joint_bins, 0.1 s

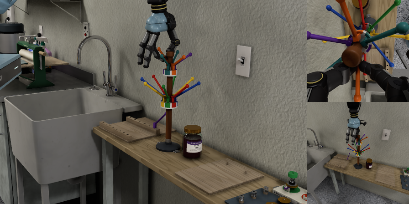R joints 32 48 69 101 -52 56 -148, 743 189 378, 15 12 -98, -92 -35 -18, 2, tips 0 -14 175, 30 96 176, 0 11 177, -30 94 176. Torso joints 606. Camera 579 -1424 612, 7 96 -25, 100 -7 1

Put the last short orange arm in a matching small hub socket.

129 129 129 128 129 127 127 0 128 131 126 128 128 128 128 124 125 128 128 128 128
